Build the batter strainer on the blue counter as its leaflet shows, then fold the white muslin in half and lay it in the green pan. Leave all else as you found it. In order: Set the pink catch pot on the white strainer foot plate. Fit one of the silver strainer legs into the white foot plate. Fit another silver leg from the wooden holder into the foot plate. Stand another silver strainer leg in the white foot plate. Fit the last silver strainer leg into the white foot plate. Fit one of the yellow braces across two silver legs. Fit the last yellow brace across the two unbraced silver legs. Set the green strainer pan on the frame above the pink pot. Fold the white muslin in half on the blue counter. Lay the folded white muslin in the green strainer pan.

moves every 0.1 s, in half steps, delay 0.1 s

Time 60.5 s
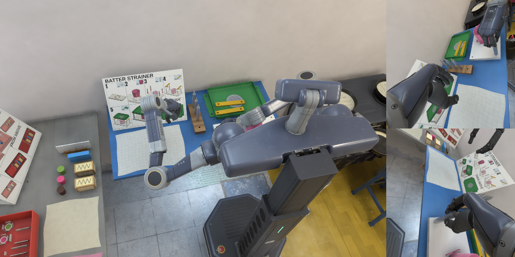C556 R549827461500600500404500529009t516534624i524558625m506559625r490543556l478542551e640765497 L483797468500600500440500420036t515479624i521428625m504428625r488427622l472425609e473778381

R502510499
R502508499
R502508499
R503510498
hold
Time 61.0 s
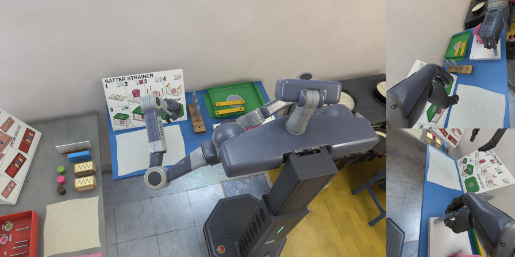C556 R549829461500600500404500529009t516535624i524558625m506559625r490543556l478542551e640767497 L483797468500600500440500420036t515479624i521428625m504428625r488427622l472425609e473778381

R503498501500500500500
R503498501
Ri497490496
hold
hold
hold
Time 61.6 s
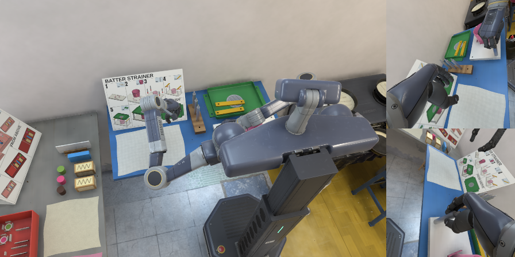C556 R549829461500600500404500529009t516535624i523558625m506559625r490543556l478542551e640767497 L483797468500600500440500420036t515479624i521428625m504428625r488427622l472425609e473778381

Rt501510497i499494498m500494497
R502498499t500501500i500499500m500499500
R502496499t500499500i500501500m500501500
R503492498t500498500i500503500m500503500
R503472498t500497500i500504500m500504500
R502446499t500494500i500508500m500507500r500499502l500499501
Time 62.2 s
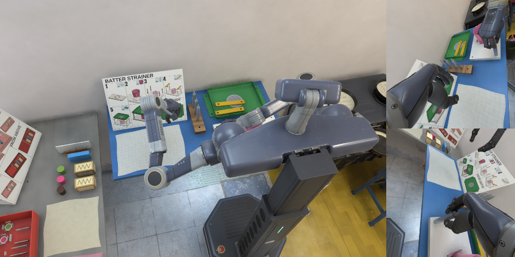C556 R549829461500600500404500529014t515532624i524560625m506561626r490543556l478542551e640767497 L483797468500600500440500420036t515479624i521428625m504428625r488427622l472425609e473778381

R500424500t500490500i500511500m500510500r500497503l500498504e496450508
R498416504t500492500r500498507l501497504e496442508
R484434523500502500500l501499505
R466458542500506500500r500500503
R452480561500508500500r500500502l500500503
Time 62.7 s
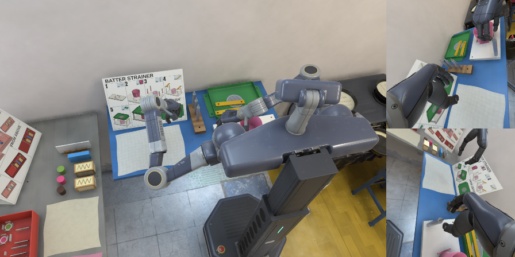C556 R547811464499600500405499530035t515522624i524572625m506572626r490541562l478539555e640755498 L483797468500600500440500420036t515479624i521428625m504428625r488427622l472425609e473779381

R444496571500510500500r500500502e476494500
R442502575500510500500r500500502l500500502e463496496
R442500578500510500500r500500502e463498496
R441500576501510502500l501500501
R442500575503510501500
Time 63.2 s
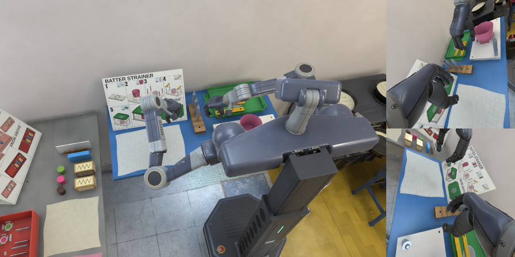C556 R532809483501600499408501538036t515521624i524572625m506572626r490541565l478539559e631753498 L483797468500600500440500420036t515479624i521428625m504428625r488427622l472425609e473778381

R444504574501510502500
R446510570501508502500e455508487
R459514557e458504488
R473514538e469508490
R490510517e487508495
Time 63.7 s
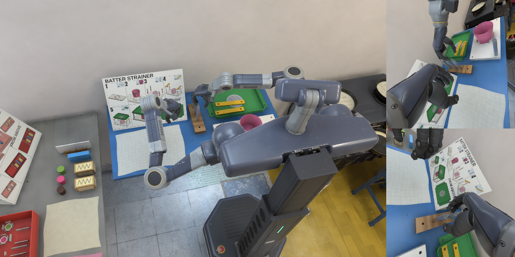C556 R516811503501600500411501545036t515521624i524572625m506572626r490541566l479539559e619755495 L483797468500600500440500420036t515479624i521428625m504428625r488427622l472425609e473778381

R499502503e496506498
hold
R503498498
R503502498t500505500i500496500m500495500
R502518499500502500500i500495500
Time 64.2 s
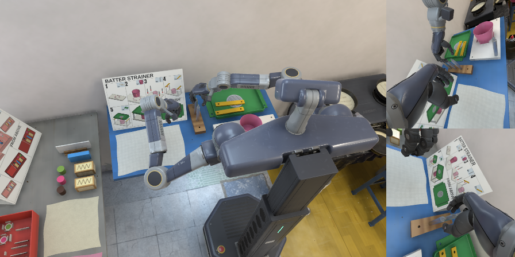C556 R515812505500600500411500545036t515521624i524572625m506572626r490541566l479539559e617756494 L483797468500600500440500420036t515479624i521428625m504428625r488427622l472425609e473778381

R502538499t500505500i500495500m500494500
R502554496t500505500i500495500m500494500
R503560498t500504500i500495500m500494500
R502552499t500504500i500495500m500494500e496524493
R503536501t500504500i500495500m500494500e497514495
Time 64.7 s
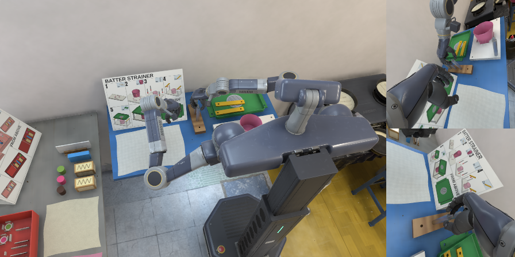C556 R514823505500600500411500546020t515529624i524564626m506563626r490541566l479539559e616763493 L483797468500600500440500420036t515479624i521428625m504428625r488427622l472425609e473778381

R503518498t499505500i500494500m500494500e498508497
Rt499505500i500494500m500499500
Rt500504499i500498499m500498499
Rt501511496i499496498m500495497r500500498l500500498
Rt503518493i498492496m499491495r500500497
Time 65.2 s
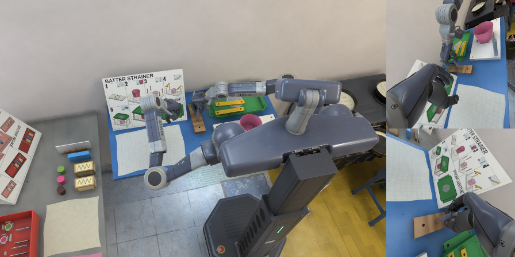C556 R514829505500600500411500546012t515532625i524559626m506558626r490541566l479539559e616765492 L483797468500600500440500420036t515479624i521428625m504428625r488427622l472425609e473778381

Rm499491496r500500497l501500497
Rt502517494i498490496m499491496r500500497
Rr500500497l501501498
Rt502517494r500500497l500500498
Rr500500497l500500498
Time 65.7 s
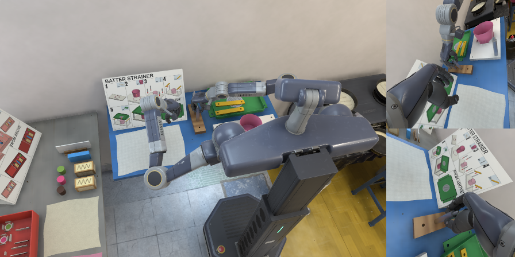C556 R514829505500600500411500546009t515534624i524559625m505557625r490541562l479540556e616765492 L483797468500600500440500420036t515479624i521428625m504428625r488427622l472425609e473778381

R502492499t502518494i498489497l500500498
R502470499i497489496m500491496r500501497l500501498
R503442498i497488496l500501498
R509422496
R518412495e518454512
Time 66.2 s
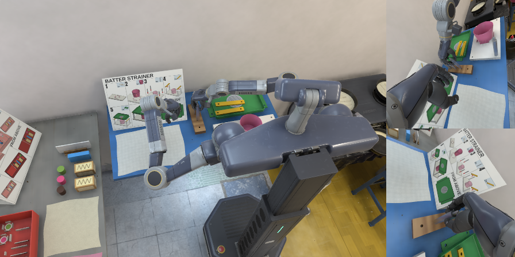C556 R514823505500600500411500546008t516534624i524559626m505556625r490541557l479540552e617762493 L483797468500600500440500420036t515479624i521428625m504428625r488427622l472425609e473778381

R545426489500496500500m500493497r499501499l500501499e546460517
R573448482500492500500e567476520
R589466478498490501500e587486518
R600474476498488501500e595492513
R602474477500488500500e595492505
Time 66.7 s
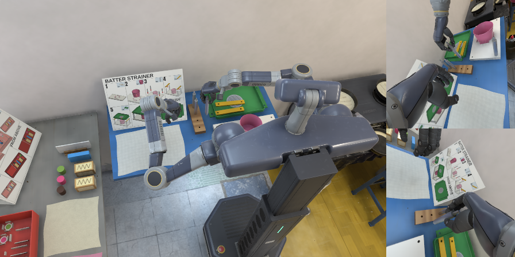C556 R528806502500600500409499541008t516534624i524559626m505556625r490542556l478542551e632753498 L483797468500600500440500420036t515479624i521428625m504428625r488427622l472425609e473779381

R603476474499488498500e595494498
R603478474499488498500e600496490
R603480474499488498500e600494483
R604486475497488499500e603502474
R604494475497488499500e602510465
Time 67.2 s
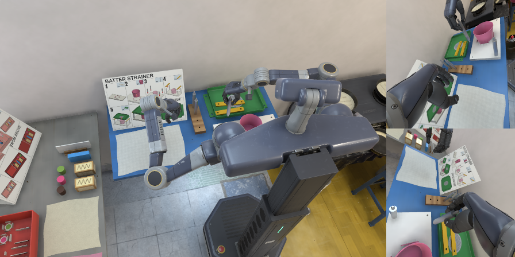C556 R556799496500600501405499531008t516534624i524559626m505556625r490542556l478542551e660751496 L483797468500600500440500420036t515479624i521428625m504428625r488427622l472425609e473778381

R604496475500488500500e600510454
R603498474500488500500e600512444
R603500474498488501500e601518432
R604500475497490499500t501518494i497487495r500501499e593522423
R604498475499490498500e586524413
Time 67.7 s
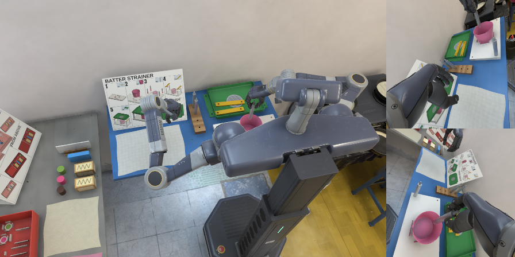C556 R585799489499600500402499520008t516534624i524559626m505556625r490542556l478542551e689754482 L483797468500600500440500420036t515479624i521428625m504428625r488427622l472425609e473778381

R604500475500488500500e580524400
R602508477500488500500e571528391
R600516476497488499500e557532389
R595532477497488499500e542538387
R586548481500488500500e528540392
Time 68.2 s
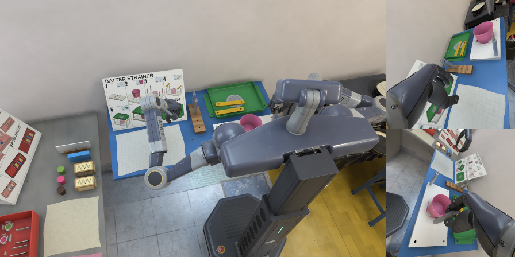C556 R613800483500600500401500510008t516534624i524559626m505556625r490543556l478542551e710762454 L483797468500600500440500420036t515479624i521428625m504428625r488427622l472425609e473779381

R566564484500492500500e513540412
R544574490499494498500e501538441
R523568494e496530466
R508552497e494522485
R502528499e497512495
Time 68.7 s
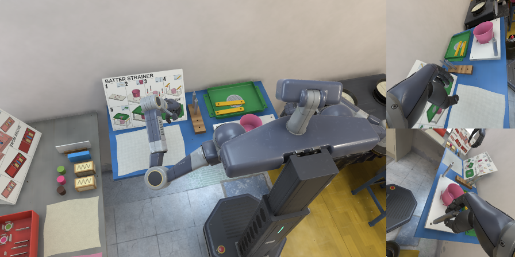C556 R628818479500600500400500503008t516534624i524559626m505556625r490543556l478542551e713773432 L483797468500600500440500420036t515479624i521428625m504428625r488427622l472425609e473778381

R499508498e500504500
hold
hold
Rt500518493m500494497
hold
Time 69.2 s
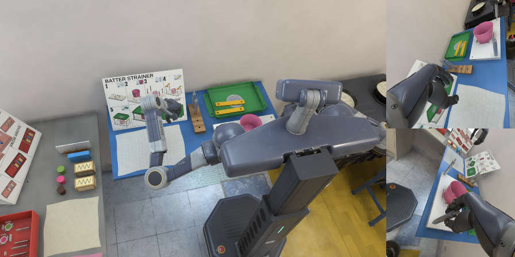C556 R628821479500600500400500503008t516534624i524559626m505556625r490543556l478542551e713774431 L483797468500600500440500420036t515479624i521428625m504428625r488427622l472425609e473778381

hold
hold
R500498500
hold
hold
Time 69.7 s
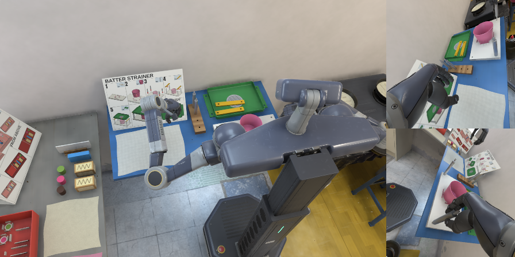C556 R628821479500600500400500503008t515535624i524559626m505556625r490543556l478542551e712774432 L483797468500600500440500420036t515479624i521428625m504428625r488427622l472425609e473778381

hold
R499502498
R497504499
R496506501
R498508501
R500510500
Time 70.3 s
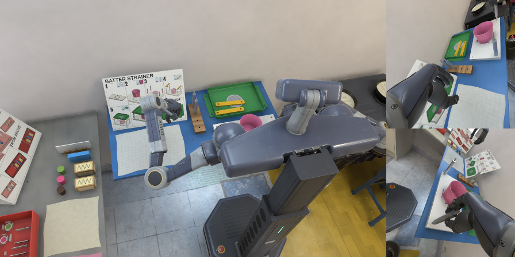C556 R627822480500600500400500503008t515535624i524559626m505556625r490543556l478542551e712775432 L483797468500600500440500420036t515479624i521428625m504428625r488427622l472425609e473778381

R502510499t501517494i497486494
R501510497
R501510497
R502510499
R502508499
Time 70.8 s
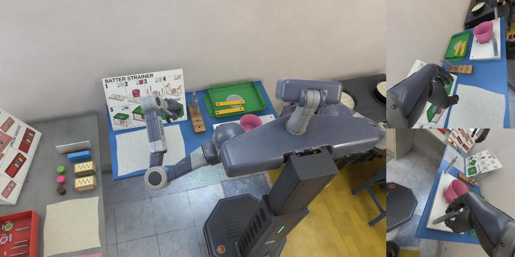C556 R627825480500600500400500503008t514534624i523559625m505556625r490543556l478542551e712776432 L483797468500600500440500420036t515479624i521428625m504428625r488427622l472425609e473778381

R501508497
R501510497
R501510497
R502510499
R502510499
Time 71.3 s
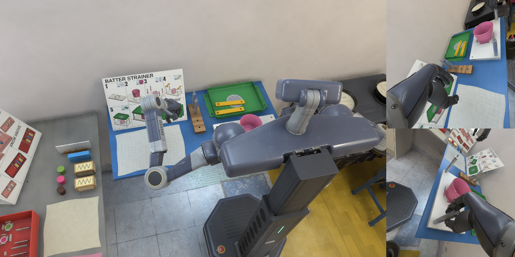C556 R627828480500600500400500503008t514534624i523559625m505556625r490543556l478542551e711778431 L483797468500600500440500420036t515479624i521428625m504428625r488427622l472425609e473778381

R501510497
R502498499
hold
hold
hold
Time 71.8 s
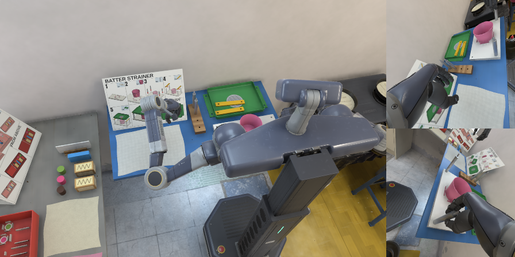C556 R627829480500600500400500503008t514534624i523559625m505556625r490543556l478542551e711778431 L483797468500600500440500420036t515479624i521428625m504428625r488427622l472425609e473778381

hold
Rt503518494i498487495
R501500497t502515495i499489496m500495498
R501498497t501506499i499496499m500498500
Rt500499500i499501500m500501500
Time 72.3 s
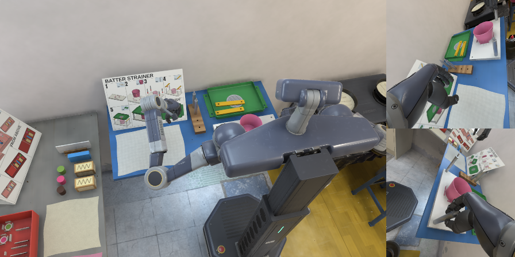C556 R627829480500600500400500503008t514534624i524559625m505556625r490543556l478542551e711778431 L483797468500600500440500420036t515479624i521428625m504428625r488427622l472425609e473778381

R502496499t500498500i499502500m500502500
R502492499t500497500i500503500m500504500
R501472497t500497500i500504500m500504500
R499446498t500490500i500511500m500513500r500499502l500499501
R497424499t501491500i500509500m501512500r500498506l501498505
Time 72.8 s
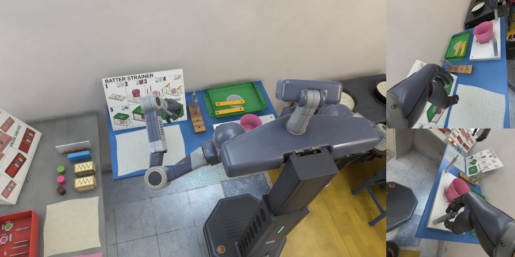C556 R627826480500600500400500503016t514530624i523563625m505560625r490543556l478542551e711777431 L483797468500600500440500420036t515479624i521428625m504428625r488427622l472425609e473778381

R491414501m501509500r500499505l500499504e508460533
R465434509500504500500t501498500r500499503l500499503e500464560
R434462520500508500500r500500502l500500502e484478591
R413484528500510500500r500500502e469488608
R404496529500512500500r500500502l501500502e454488613
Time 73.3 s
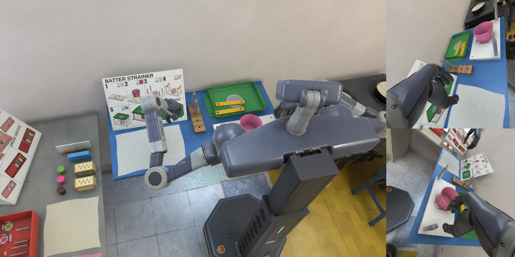C556 R619809482500600500400500506036t515521624i523572625m506572625r490541561l478540556e711769445 L483797468500600500440500420036t515479624i521428625m504428625r488427622l472425609e473779381

R399500530501512502500r500500502e440492611
R399500530501512502500r500500502l500500502e431492605
R400500531501512502500r500500502l500500502e422490596
R400500531501512502500e411492587
R400502531501512502500r500499501e406494576
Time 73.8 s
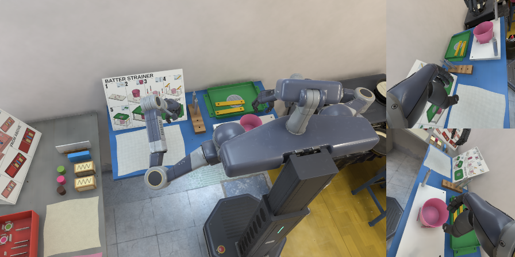C556 R592808491500600499401500517036t515521624i523572625m506572625r490541565l478540559e694766476 L483797468500600500440500420036t515479624i521428625m504428625r488427622l472425609e473778381

R400502531503514501500e402492566
R400500531503514501500e400494556
R400500531501512502500e402496545
R401502533501512502500e401494536
R401502533503512501500e398492528
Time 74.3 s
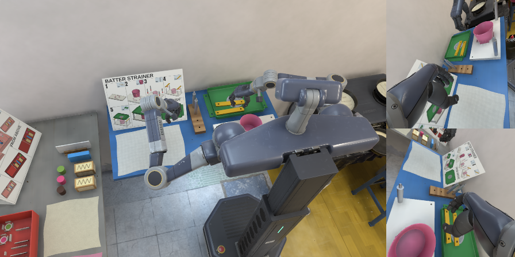C556 R563808500500600499404500528036t515521624i523572625m506572625r490540566l478540559e667763493 L483797468500600500440500420036t515479624i521428625m504428625r488427622l472425609e473778381

R403502532503512501500e397494519
R404502533503512501500e399494511
R403500535501512502500e399490503
R403500535501512502500
R404504533503512501500
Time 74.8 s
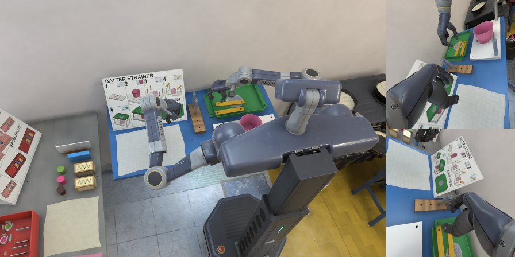C556 R535809509500600499408501538036t515521624i523572625m506572625r490540566l478540559e638761498 L483797468500600500440500420036t515479624i521428625m504428625r488427622l472425609e473778381

R408508531503512501500
R426512526
R451516521
R479514512
hold
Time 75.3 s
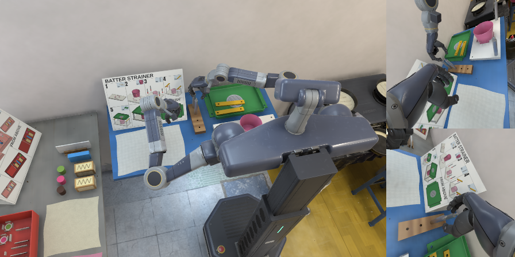C556 R512811516500600499411501545036t515521624i523572625m506572625r490540566l478540559e614761492 L483797468500600500440500420036t515479624i521428625m504428625r488427622l472425609e473778381

R504500502
hold
hold
R502518499t500504500i500496500m500497500e501504497
R503538501t500505500i500495500m500495500e497516495
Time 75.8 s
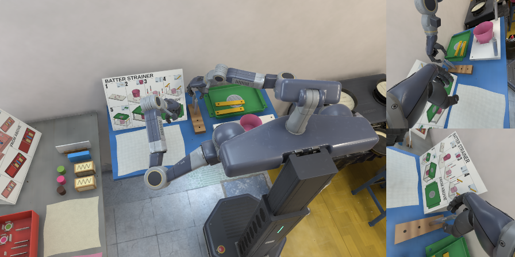C556 R511812517500600500411500545036t515521624i523572625m506572625r490540566l478540559e613761492 L483797468500600500440500420036t515479624i521428625m504428625r488427622l472425609e473778381

R504556499t500505500i500495500m500495500e496526493
R504562499t500504500i500495500m500495500e496530491
R503552498t500504500i500495500m500495500e496526491
R503536498t500504500i500495500m500495500
R503518498t500504500i500494500m500495500
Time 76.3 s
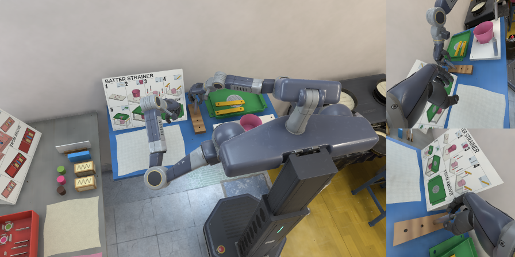C556 R511826517500600500411500545021t515528624i523564626m506565625r490540566l478540559e612767490 L483797468500600500440500420036t515479624i521428625m504428625r488427622l472425609e473778381

Rt500504500i500494500m500495500
Rt500504500i500494500m500495500
Rt499500500i500494500m500499500
R503500498t500505499i500498499m500498499
Rt501513496i499496498m500494497r500501498l501500498
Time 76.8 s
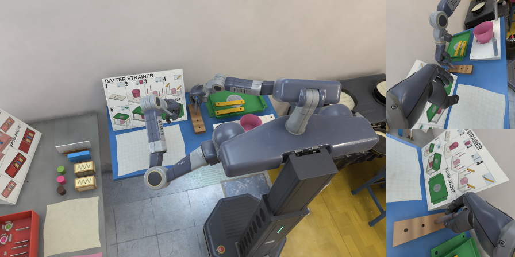C556 R511828517500600500411500545012t515531625i524556626m506559626r490540566l478540559e612768490 L483797468500600500440500420036t515479624i521428625m504428625r488427622l472425609e473778381

Rt502517494i499495497m500493496r500500497
Rt501515495r500500497l501500497
Ri499493498m499491497r500500497
Rm499491497r500500497l501500498
Rr500500497l500500498
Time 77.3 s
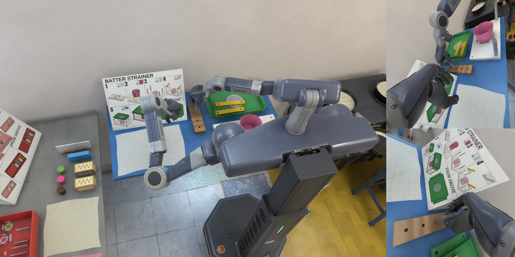C556 R512829517500600500411500545009t515533624i524556625m506560625r490540562l479540556e612769490 L483797468500600500440500420036t515479624i521428625m504428625r488427622l472425609e473778381

hold
Rt501514496r500501497l500500498
R503498498
Rr500501498l500501498
R504498499
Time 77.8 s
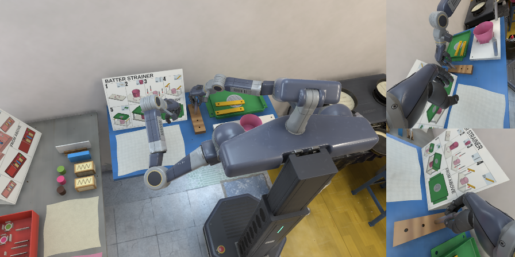C556 R512829517500600500411500545009t515533624i524555625m506559626r490541558l479540553e612769490 L483797468500600500440500420036t515479624i521428625m504428625r488427622l472425609e473778381

hold
R503498498r500501499l500501499
R503482498
R503454498
R511434498r499501499
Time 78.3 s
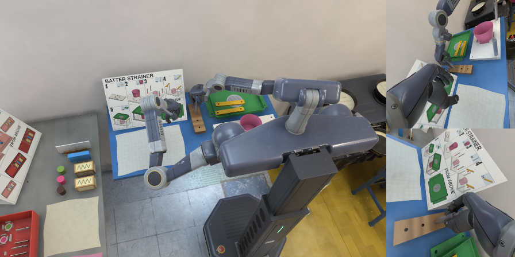C556 R512826517500600500411500545009t515533624i524555625m506559626r490542557l478541552e612768490 L483797468500600500440500420036t515479624i521428625m504428625r488427622l472425609e473778381

R528428495t502515495i498494497m500491496e530466519
R555444496t502517494i498493497m500490495e551470526
R584470496t502519494i498492497m500489495
R603490495t502520493i498491497
R609498494
